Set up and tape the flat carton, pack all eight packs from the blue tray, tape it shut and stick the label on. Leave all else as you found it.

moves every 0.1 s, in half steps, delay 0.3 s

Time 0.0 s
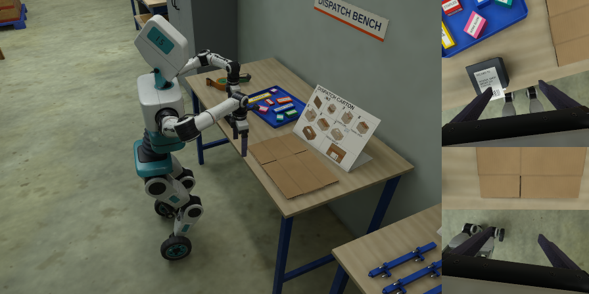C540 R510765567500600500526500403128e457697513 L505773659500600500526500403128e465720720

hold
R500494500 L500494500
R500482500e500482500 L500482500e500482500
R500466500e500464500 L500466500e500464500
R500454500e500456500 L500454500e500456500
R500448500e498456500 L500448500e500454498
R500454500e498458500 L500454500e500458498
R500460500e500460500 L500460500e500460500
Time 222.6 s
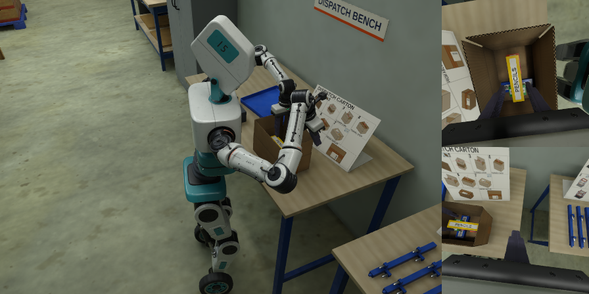C540 R588722517539591517539500408000e540699445 L565760588501600500409501459057e539688659

L512448603485442480500
L513448605485440480500
L512446603485440480500
L513446605487440480500
L513446607487440480500e418518545
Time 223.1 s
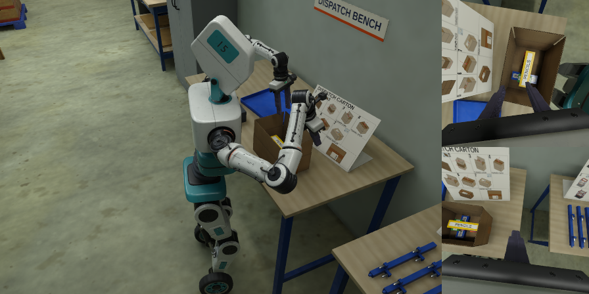C540 R588722518539591517539500408000e540699445 L567739608516598492432505427057e520683678

L512448601487444480500
L508468562492466487500
L503490520
hold
hold
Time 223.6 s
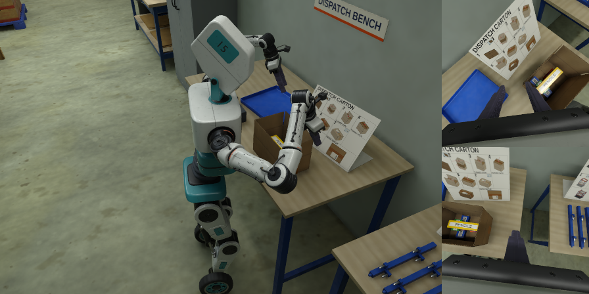C540 R588722518539591517539500408000e540699445 L571724637540591494483501401057e497689693

hold
hold
B499500502
B496500507
B492500514
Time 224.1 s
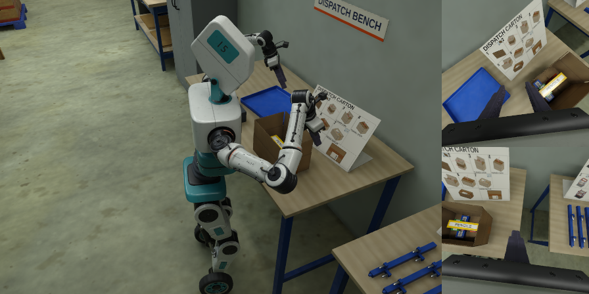C540 R588722517539591517539500408000e540699445 L571722639542591495488500401057e496690694

B488500522
L496500501500498500500 B484500529
R500500502 B480499536
B476499543
B473499549
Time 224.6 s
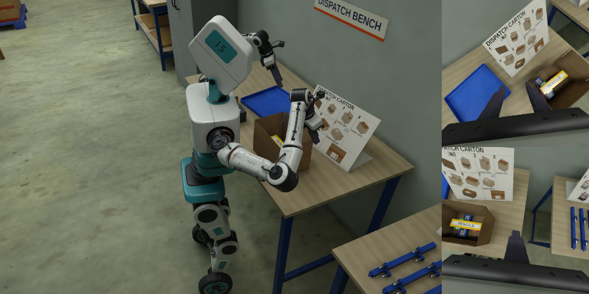C540 R587722522538591518543500410000e541699448 L565722643542591497491500400057e487690694

L498500502 B470498554
B466498560
B464498565
R498498500 B462498569
B460497573
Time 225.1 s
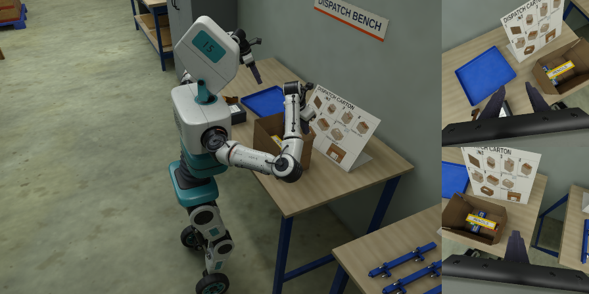C540 R579722540534591524558500418000e547699459 L536723655542591504510500400057e451690692

R500500500 B458497576
L498498498 B456497579
B455497581
B455496581
B455496581
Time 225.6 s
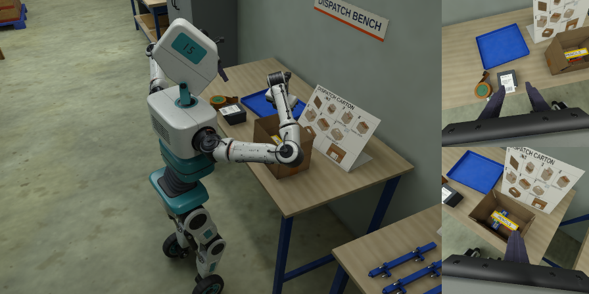C540 R560722564526591533578500437000e551699477 L488723663539591515536500407057e396690676

B455497582
B456497581
B457497579
B458497576
B459497573
